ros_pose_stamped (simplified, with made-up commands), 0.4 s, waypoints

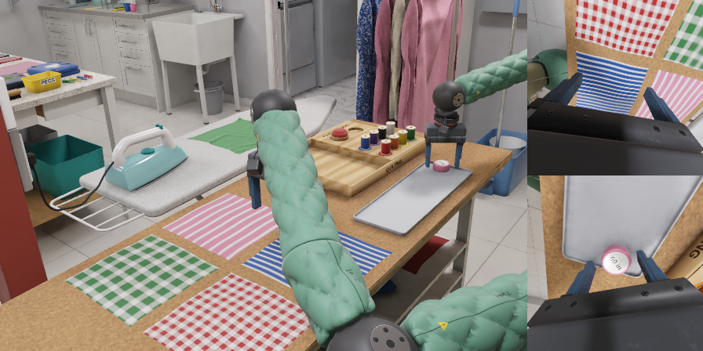R 573 -281 26, 0 0 -100, 87 50 0, 74. L 639 451 182, 0 -1 -100, 100 -5 0, 110. Base. Camera 52 1203 706, 58 -70 -42, -79 -62 -5
right_pose: {position: {x: 0.5730, y: -0.2807, z: 0.0256}, orientation: {x: 0.501, y: 0.866, z: -0.001, w: 0.001}}
right_gripper: {position: 0.0742}
left_pose: {position: {x: 0.6389, y: 0.4510, z: 0.1819}, orientation: {x: 0.726, y: 0.688, z: -0.002, w: 0.002}}
left_gripper: {position: 0.1100}
base: {forward: 0.0000, left: 0.0000, turn_left: 0.000}

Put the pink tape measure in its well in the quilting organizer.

right_pose: {position: {x: 0.5736, y: -0.2813, z: 0.0255}, orientation: {x: 0.501, y: 0.866, z: -0.001, w: 0.001}}
right_gripper: {position: 0.0706}
left_pose: {position: {x: 0.6389, y: 0.4510, z: 0.1818}, orientation: {x: 0.726, y: 0.688, z: -0.002, w: 0.002}}
